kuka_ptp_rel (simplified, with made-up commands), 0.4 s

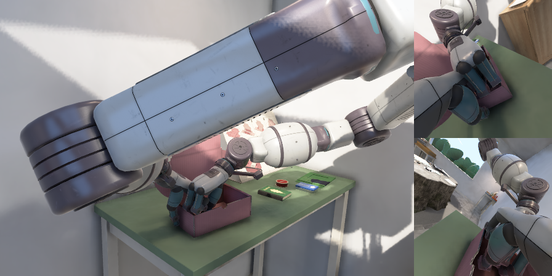R joints 53 34 -75 94 97 -35 -60, 564 80 838, 10 34 -94, -1 94 34, 10, tips 12 24 154, 30 52 80, 11 55 80. L joints 61 42 -78 91 89 -47 -56, 622 84 824, 13 -1 -99, 1 100 -1, 9, tips 22 -44 153, 30 -71 153, 5 -74 154. Torso joints 565. Base. Camera -67 669 1267, 69 -69 -21, -70 -71 3

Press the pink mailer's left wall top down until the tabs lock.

R: PTP_REL {A1 -0.01, A2 0.05, A3 -0.02, A4 0.10, A5 -0.06, A6 0.05, A7 0.06}
R: GRIP(14.0)
R: SET_thumb({thumb_x 8.4, thumb_y -3.3, thumb_z 0.5})
R: SET_middle({middle_x -5.6, middle_y -9.1, middle_z -3.1})
L: PTP_REL {A1 0.00, A2 0.04, A3 -0.03, A4 0.11, A5 -0.07, A6 0.03, A7 0.10}
L: GRIP(7.4)
